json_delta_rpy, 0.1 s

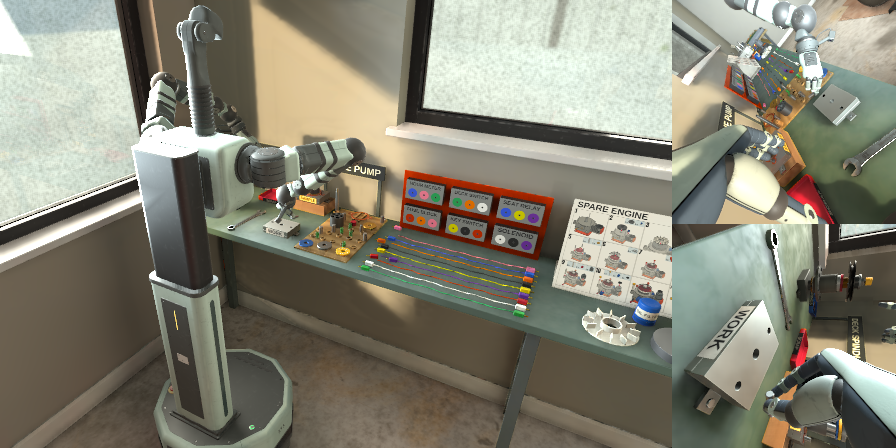R 413 -64 854, 55 -21 -81, 36 93 0, 0, tips 13 31 105, 14 48 106, 5 37 59, -8 35 52. L 518 207 1013, 0 0 -100, -7 100 0, 81, tips 13 10 103, 18 -89 104, 3 -89 105, -11 -90 102. Base. Camera -927 -934 1638, 79 40 -46, 46 -89 2

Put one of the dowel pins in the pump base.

{"right": {"position": {"x": 1.7, "y": 1.6, "z": 2.3}, "rotation": {"roll": 1.7, "pitch": 2.4, "yaw": -0.9}}}
